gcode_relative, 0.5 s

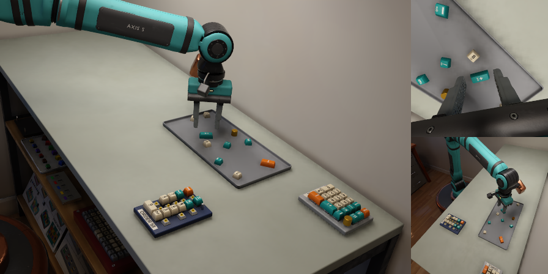R 710 -232 58, 0 -1 -100, -88 48 0, 45. Camera 138 -1164 658, 45 73 -51, 87 -48 8

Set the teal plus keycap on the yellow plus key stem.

G91 G1 X4.5 Y6.5 Z-11.0 A0.3 B0.0 C1.3 S45.2
